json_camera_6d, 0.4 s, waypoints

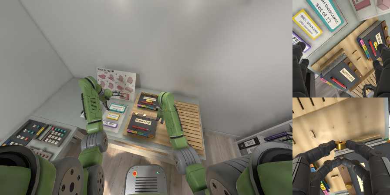R 117 169 761, 1 64 77, -49 67 -55, 14, tips 19 -15 146, 18 14 146, -18 7 143, -18 -6 143. L -247 28 755, 27 40 88, 71 -70 9, 126, tips 18 74 147, 18 -74 147, -18 -74 147, -18 74 147. Base. Camera 838, 0 -63 -77
{"right": {"position": [0.117, 0.169, 0.761], "rotation": [0.872, 0.375, -0.316, -0.490, 0.674, -0.553], "gripper": 0.014, "thumb": [0.019, -0.015, 0.146], "index": [0.018, 0.014, 0.146], "middle": [-0.018, 0.007, 0.143], "ring": [-0.018, -0.006, 0.143]}, "left": {"position": [-0.247, 0.028, 0.755], "rotation": [-0.649, -0.595, 0.474, 0.709, -0.698, 0.095], "gripper": 0.126, "thumb": [0.018, 0.074, 0.147], "index": [0.018, -0.074, 0.147], "middle": [-0.018, -0.074, 0.147], "ring": [-0.018, 0.074, 0.147]}, "base": [0.000, 0.000, 0.000]}

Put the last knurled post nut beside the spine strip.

{"right": {"position": [0.082, 0.174, 0.758], "rotation": [0.510, 0.663, -0.548, -0.860, 0.394, -0.324], "gripper": 0.001, "thumb": [0.018, -0.007, 0.143], "index": [0.018, 0.002, 0.142], "middle": [-0.018, 0.003, 0.141], "ring": [-0.018, -0.002, 0.141]}, "left": {"position": [-0.247, 0.028, 0.755], "rotation": [-0.658, -0.587, 0.472, 0.702, -0.705, 0.102], "gripper": 0.126, "thumb": [0.018, 0.074, 0.147], "index": [0.018, -0.074, 0.147], "middle": [-0.018, -0.074, 0.147], "ring": [-0.018, 0.074, 0.147]}, "base": [0.000, 0.000, 0.001]}
